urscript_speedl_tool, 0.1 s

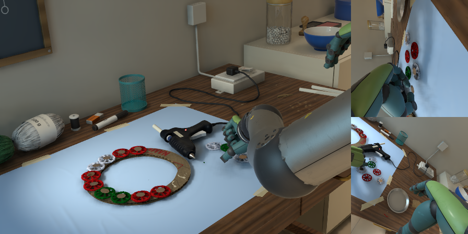R 385 370 1086, 0 100 0, -62 0 78, 96, tips 15 -12 123, 21 106 124, 4 106 125, -13 107 122, -28 104 102. L 87 559 1044, -63 72 31, -43 0 -90, 4, tips 17 -32 107, 18 -59 108, 7 -43 71, -10 -41 63, -21 -40 57. Camera 580, -2 40 92, 100 6 0

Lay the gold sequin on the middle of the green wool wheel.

speedl(in_tool([0.000, 0.000, 0.000, 0.00, 0.00, 0.00]), a=5) # right
rq_move(0) # right
set_thumb([0.000, 0.000, 0.000]) # right
set_index([0.000, 0.000, 0.000]) # right
set_middle([0.000, 0.000, 0.000]) # right
set_ring([0.000, 0.000, 0.000]) # right
set_little([0.000, 0.000, 0.000]) # right
speedl(in_tool([-0.019, -0.036, 0.017, 0.00, 0.00, 0.00]), a=5) # left
rq_move(251) # left
set_thumb([0.000, 0.000, 0.000]) # left
set_index([0.000, 0.000, 0.000]) # left
set_middle([0.000, 0.000, 0.000]) # left
set_ring([0.000, 0.000, 0.000]) # left
set_little([0.000, 0.000, 0.000]) # left
